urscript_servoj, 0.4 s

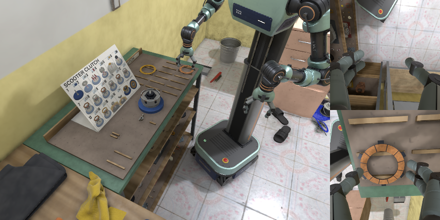R joints -41 37 124 27 -78 82, 217 -341 53, 0 0 -100, 48 -88 1, 82, tips 0 -51 146, 12 49 147, -12 49 147. L joints -20 21 136 21 -112 -43, 288 277 160, 0 0 -100, -51 86 -1, 78, tips 0 48 145, 12 -47 147, -12 -47 147. Torso joints 891. Base. Camera 1068 651 940, -39 -58 -71, -82 57 -1
servoj([-0.7113, 0.6487, 2.1649, 0.4797, -1.3631, 1.4239]) # right
rq_move(88) # right
set_thumb([0.000, -0.051, 0.146]) # right
set_index([0.012, 0.049, 0.147]) # right
set_middle([-0.012, 0.049, 0.147]) # right
servoj([-0.3578, 0.3602, 2.3694, 0.3694, -1.9592, -0.7584]) # left
rq_move(98) # left
set_thumb([0.000, 0.048, 0.145]) # left
set_index([0.012, -0.047, 0.147]) # left
set_middle([-0.012, -0.047, 0.147]) # left
set_torso([0.891])
set_base([0.000, 0.000, 0.0000])

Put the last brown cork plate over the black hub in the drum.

servoj([-0.7108, 0.6249, 2.1467, 0.4641, -1.3535, 1.4030]) # right
set_middle([-0.012, 0.048, 0.147]) # right
rq_move(96) # left
set_index([0.012, -0.048, 0.147]) # left
set_middle([-0.012, -0.048, 0.147]) # left
set_base([0.000, 0.000, 0.0001])
